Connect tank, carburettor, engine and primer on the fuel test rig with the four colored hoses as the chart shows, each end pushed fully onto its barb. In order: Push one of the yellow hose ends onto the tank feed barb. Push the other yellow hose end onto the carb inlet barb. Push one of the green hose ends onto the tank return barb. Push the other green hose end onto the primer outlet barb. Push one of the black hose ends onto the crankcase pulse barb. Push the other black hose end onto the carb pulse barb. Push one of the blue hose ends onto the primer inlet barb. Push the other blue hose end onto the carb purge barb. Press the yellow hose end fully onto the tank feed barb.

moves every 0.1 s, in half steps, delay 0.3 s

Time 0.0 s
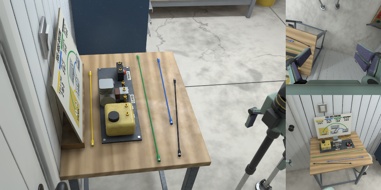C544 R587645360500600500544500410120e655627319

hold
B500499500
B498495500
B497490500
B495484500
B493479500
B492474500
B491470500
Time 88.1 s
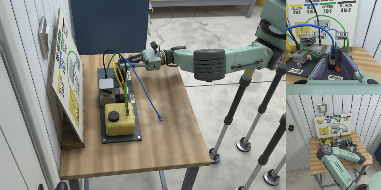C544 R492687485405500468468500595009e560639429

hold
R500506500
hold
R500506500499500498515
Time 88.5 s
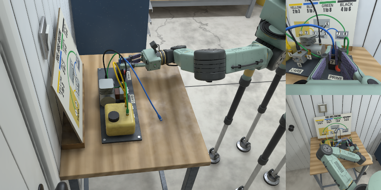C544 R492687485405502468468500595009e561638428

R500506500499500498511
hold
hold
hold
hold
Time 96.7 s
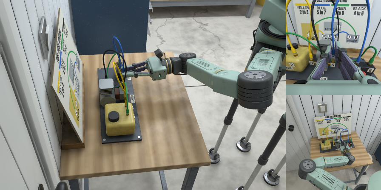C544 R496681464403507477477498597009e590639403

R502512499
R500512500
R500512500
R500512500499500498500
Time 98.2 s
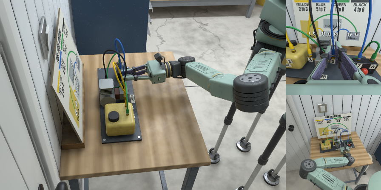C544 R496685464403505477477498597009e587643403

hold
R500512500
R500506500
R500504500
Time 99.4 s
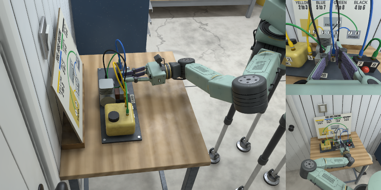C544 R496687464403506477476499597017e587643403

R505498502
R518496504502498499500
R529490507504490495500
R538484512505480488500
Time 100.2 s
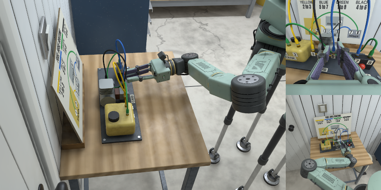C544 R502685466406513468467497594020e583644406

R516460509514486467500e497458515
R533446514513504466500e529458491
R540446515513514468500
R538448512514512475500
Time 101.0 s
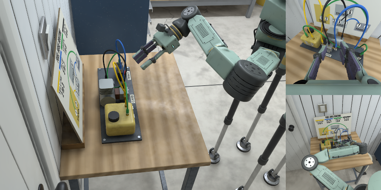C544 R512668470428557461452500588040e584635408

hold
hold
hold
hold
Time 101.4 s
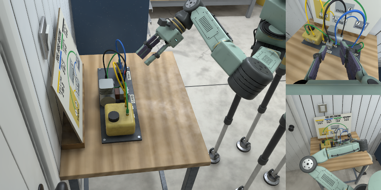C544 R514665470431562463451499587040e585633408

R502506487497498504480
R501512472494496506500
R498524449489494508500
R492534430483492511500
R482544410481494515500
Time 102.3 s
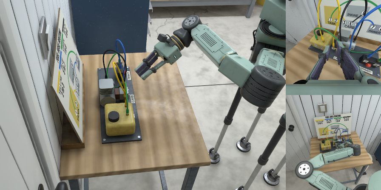C544 R510675450427547451447506584020e597637400

R498520449492536532500
R508510468495540532500
R510506481497540533500
R507502492499536528500
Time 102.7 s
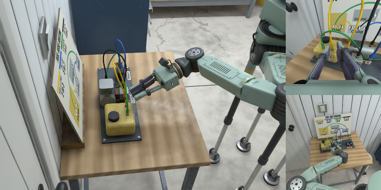C544 R507681434411526462462505592020e620645392

R502502495501528522500
R495502496499520516500
R492500498500512509500
R493500499
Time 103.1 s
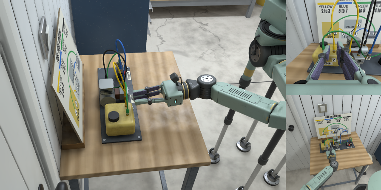C544 R508682431401507485485501599020e642661391

hold
hold
hold
hold
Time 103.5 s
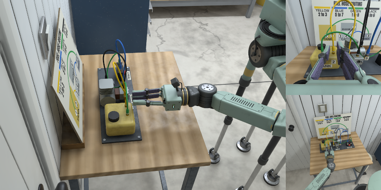C544 R507682431401503490490500600020e644665391

R493500499
R483500498
R476502497
R472502499
R474500498
R481500499
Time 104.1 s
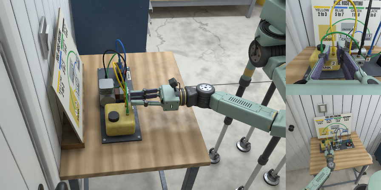C544 R504682431401503490490500600020e641665391

hold
R497500499
hold
R500500500500500500480
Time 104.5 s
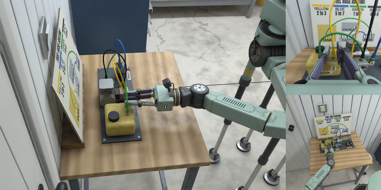C544 R500683431401503490490500600020e637665390

hold
hold
hold
hold
hold
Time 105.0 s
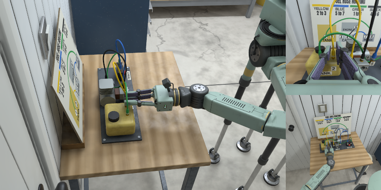C544 R500683430401503490490500600010e637665390

R502502499
R502504499
R502508499
R500514500500500500500
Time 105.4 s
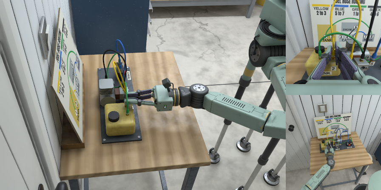C544 R500683431401503490490500600009e637666390

R500518500
R500522500
R499524498
hold
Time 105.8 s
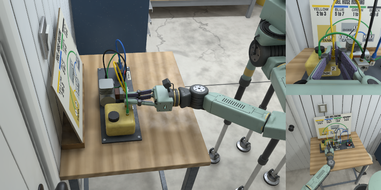C544 R500683431400501490490500600009e637668391

R501518497
R502510499
R502506499
hold
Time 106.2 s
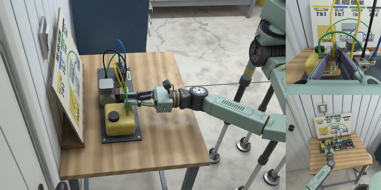C544 R500684431400500490490500600009e638670391

hold
R502506499501500497514
R502506499501500497511
hold
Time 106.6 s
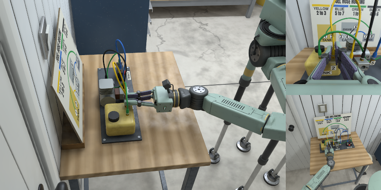C544 R500684431400501490490500600009e637668391

hold
R505498502
R517496502
R538488503499506498520
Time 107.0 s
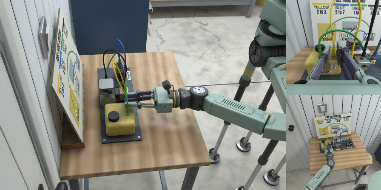C544 R500684430400502490490500600020e638668391

R557480501500516496500
R564474500502528492500
R554472499503538489500
R553470492501542484500
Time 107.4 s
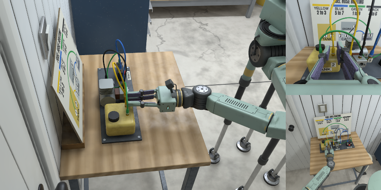C544 R506683431400503494494500600021e647663392

R559466487495542482500
R561466483493538483500
R557470483492532486500
R542478489495524491500
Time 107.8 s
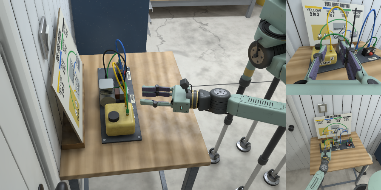C544 R518677430403513519519499598040e666652398

R526484493497516495500
R513492495499510498500
hold
hold
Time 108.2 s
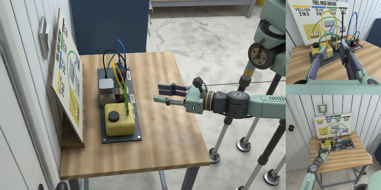C544 R529671427410522538539500592040e674647402

hold
hold
hold
hold
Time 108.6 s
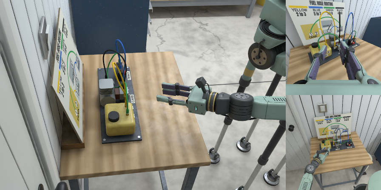C544 R530670427411523540541501591040e674648402

hold
hold
hold
hold
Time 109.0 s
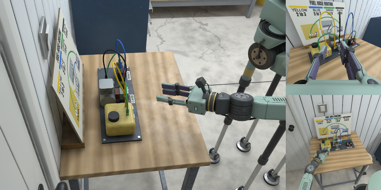C544 R530670427411523540541501591040e674648402

hold
hold
hold
hold
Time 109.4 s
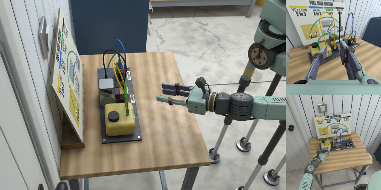C544 R530670427411523540541501591040e674648402

done
